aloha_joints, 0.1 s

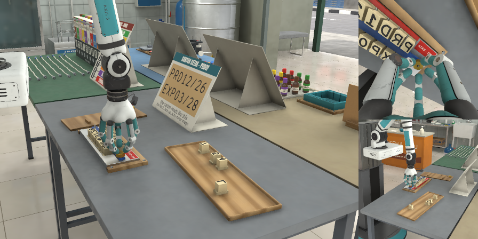R joints -3 35 135 0 10 101, 402 19 58, 0 0 -100, -12 -99 0, 30, tips 0 -23 146, 22 -8 146, 14 18 146, -13 20 146, -22 -7 146. Torso joints 766. Base. Camera 197 -1053 530, 33 88 -34, 94 -34 0
[-0.055, 0.605, 2.362, -0.003, 0.174, 1.754, 0.19, 0.000, -0.023, 0.146, 0.022, -0.008, 0.146, 0.014, 0.018, 0.146, -0.013, 0.020, 0.146, -0.022, -0.007, 0.146, 0.766, 0.000, 0.000, 0.000]

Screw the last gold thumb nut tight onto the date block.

[-0.120, 0.559, 2.352, -0.007, 0.232, 1.762, 0.21, 0.000, -0.025, 0.147, 0.023, -0.008, 0.146, 0.014, 0.020, 0.146, -0.013, 0.020, 0.147, -0.023, -0.007, 0.146, 0.766, 0.000, 0.000, 0.000]
